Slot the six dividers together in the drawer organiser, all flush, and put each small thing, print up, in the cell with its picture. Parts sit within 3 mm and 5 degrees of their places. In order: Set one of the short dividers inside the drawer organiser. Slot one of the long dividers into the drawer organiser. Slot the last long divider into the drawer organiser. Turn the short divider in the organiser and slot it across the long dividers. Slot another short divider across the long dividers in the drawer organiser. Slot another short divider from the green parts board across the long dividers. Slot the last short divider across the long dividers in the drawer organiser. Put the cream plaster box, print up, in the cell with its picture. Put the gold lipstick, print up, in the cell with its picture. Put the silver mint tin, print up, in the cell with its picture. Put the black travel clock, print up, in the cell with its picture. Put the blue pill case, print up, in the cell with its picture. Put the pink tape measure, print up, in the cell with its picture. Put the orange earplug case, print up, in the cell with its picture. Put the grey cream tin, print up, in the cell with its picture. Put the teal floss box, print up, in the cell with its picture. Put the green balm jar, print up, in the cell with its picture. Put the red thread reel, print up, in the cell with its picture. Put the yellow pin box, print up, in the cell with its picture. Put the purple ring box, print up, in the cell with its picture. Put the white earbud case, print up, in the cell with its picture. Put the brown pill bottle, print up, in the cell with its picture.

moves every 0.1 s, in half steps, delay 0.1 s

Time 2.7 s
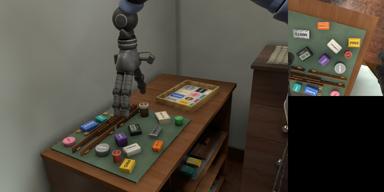C524 R486592447500600500463500407152t500408677i515590678m485590678e549478533

R502498498
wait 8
Rt500501500i500499500m500499500
R500496498t500505500i500495500m500495500
R498496498500498500500
R498496498500496500500t500504500i500496500m500496500
R498496500t500504500i500496500m500496500
R498494500500498500500t500504500i500496500m500496500
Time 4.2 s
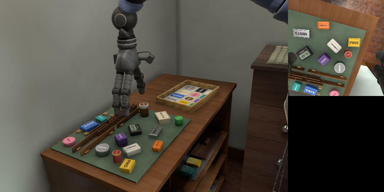C524 R486592447500600499465499406149t500413677i515585678m485585678e549478533

R496494501500496500500i500496500m500496500
R492494501500492500500t500503499i500496499m500496499
R486494504502488500500i500496499m500496499
R485494506502486500500t500503500i500496500m500496500
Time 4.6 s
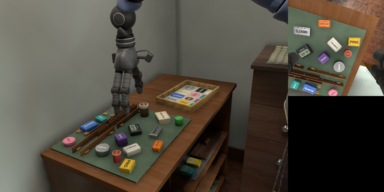C524 R485591448500600499468499405139t500418677i515580679m485580679e549478533

R485494508500486500500t500503500i500495500m500495500
R483494508500486502500t500504500i500495500m500495500
R483494508500486502500t500504500i500495500m500495500
R481496509500484500500t500504500i500495500m500495500
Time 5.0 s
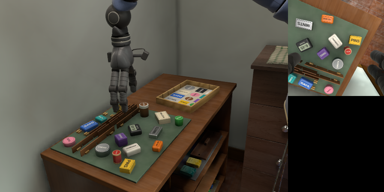C524 R481590450500600500478500402130t500422677i515574678m485574678e550477532

R477498511500480500500t500503500i500495500m500495500
R475500512500480500500t500503500i500495500m500495500
R475500512500480500500t500503500i500495500m500495500
R475500512500480502500t500504500i500495500m500495500e498494486
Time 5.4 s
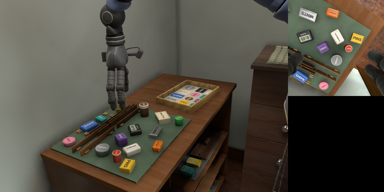C524 R476590453500600499491499400120t500426677i515568678m485568678e549476531

R477500511500480502500t500504500i500495500m500495500e498494486
R475504512502480502500t500504500i500495500m500495500
R475510512500480500500t500504500i500495500m500495500
R475512512500480500500t500504500i500495500m500495500
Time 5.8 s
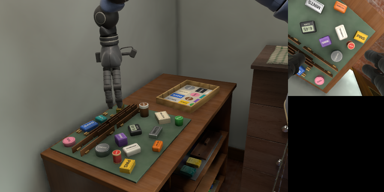C524 R471591456500600500506500400110t500430677i515563678m485563678e549475528

R476510514500480502500t500505500i500495500m500495500
R478512513500480502500t500505500i500495500m500495500
R478514513500480500500t500505500i500495500m500495500
R475518512500480500500t500504500i500495500m500495500
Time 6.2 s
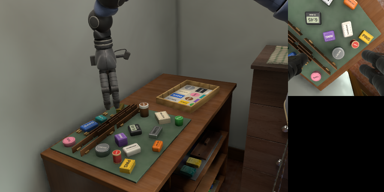C524 R465594459500600500521500402099t500436677i515557678m485557678e548476527

R475526510502480502500t500504500i500495500m500495500
R475530510502480502500t500504500i500495500m500495500
R477530511500478500500t500505500i500495500m500495500
R476530514500480500500t500505500i500495500m500495500
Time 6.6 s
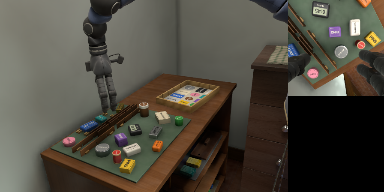C524 R460599462500600500536500407089t500440677i515552678m485552678e546479524

R478530513500480502500t500504500i500495498m500495498
R475534512500480502500t500505500i500495496m500495496e486520486
R477536511500480502500t500505500i500494492m500494492
R477540511500480500500t500505500i500495492m500495492
